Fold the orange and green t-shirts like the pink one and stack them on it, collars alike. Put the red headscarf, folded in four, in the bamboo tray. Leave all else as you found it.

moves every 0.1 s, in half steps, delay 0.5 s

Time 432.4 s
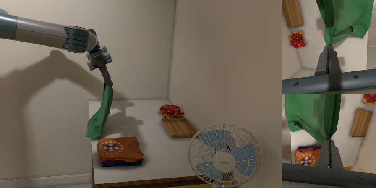C519 R468613613541591508589458518004e436538523 L456613673541591509411542481003e352561702

R560552510 L560552510
R556548512 L557548509
R538534507 L538534507
hold
L502500499
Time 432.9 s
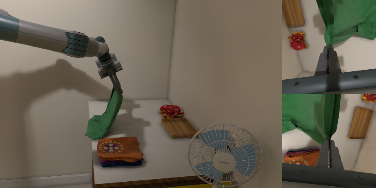C519 R482624615541591508589458518004e434544530 L469624676541591509411542481003e360564692

hold
hold
hold
hold
hold
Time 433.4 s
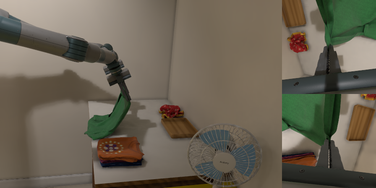C519 R492633617541591508589458518004e432548535 L479633678541591509411542481003e366565685

hold
hold
hold
hold
L497498499
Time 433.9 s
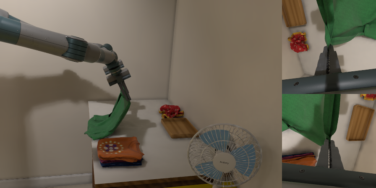C519 R491633617541591509589458518004e432548535 L479633677541591509411542481003e366565685

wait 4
R497498497
R495498498 L495496498 B501500500
R494498496 L492496497 B502500500
R492498497 L491498495 B503499500
R489498496 L489498496 B504499500
R487498495 L489498494 B505499501
R486498493 L487496495 B506499501
